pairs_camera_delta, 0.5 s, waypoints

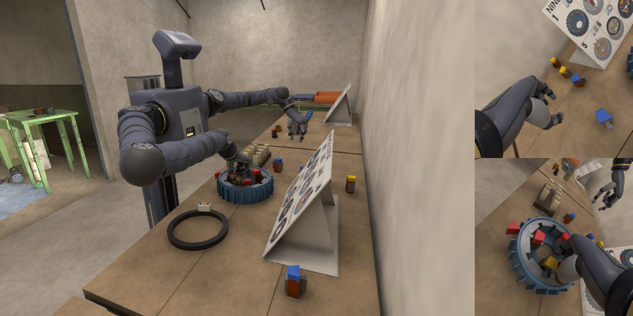R 0 82 971, 5 92 38, 55 -35 76, 10, tips 15 30 124, 16 65 125, 6 45 62, -10 42 56, -22 42 51. L 273 -91 1165, 4 94 34, -67 -23 71, 19, tips 15 -23 124, 15 -71 125, 7 -43 74, -10 -40 66, -21 -39 59. Base. Camera 505, -4 -93 -36

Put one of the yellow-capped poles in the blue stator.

R: position x=-1 y=-7 z=-3 grip=+6 thumb thumb_x=+0 thumb_y=-5 thumb_z=+0 index index_x=+0 index_y=+5 index_z=+0 middle middle_x=+0 middle_y=-1 middle_z=+1 ring ring_x=+0 ring_y=+0 ring_z=+0 little little_x=+0 little_y=+0 little_z=+0 | L: position x=+72 y=+63 z=-109 rotation rx=-1.4 ry=-30.6 rz=-13.4 grip=+1 thumb thumb_x=+0 thumb_y=+0 thumb_z=+0 index index_x=+0 index_y=+0 index_z=+0 middle middle_x=+0 middle_y=+0 middle_z=+0 ring ring_x=+0 ring_y=+0 ring_z=-1 little little_x=+0 little_y=+0 little_z=-1 | base forward=+0 left=+0 turn_left=+0.0
